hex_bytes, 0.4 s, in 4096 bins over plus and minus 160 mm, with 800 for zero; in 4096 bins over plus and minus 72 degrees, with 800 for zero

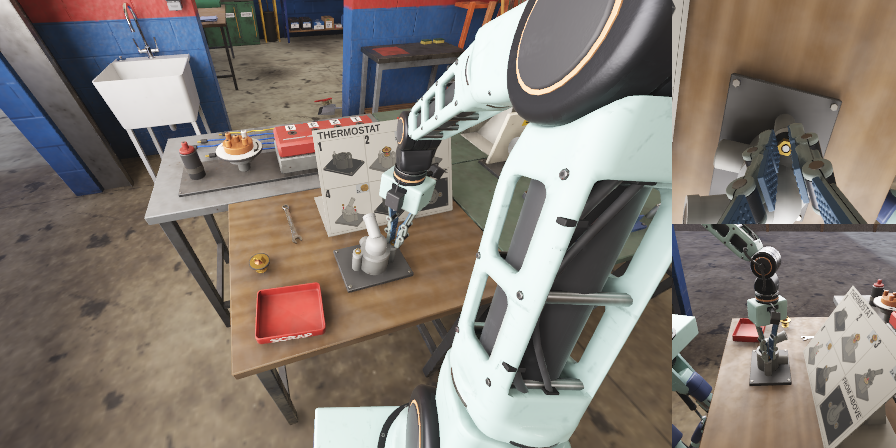R 149 501 455, 1 100 0, 72 -1 -70, 12. Base. Camera 1459, 0 71 71, 100 0 0

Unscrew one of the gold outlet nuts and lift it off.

7F37D97FF8037FC4EDCD6800800800
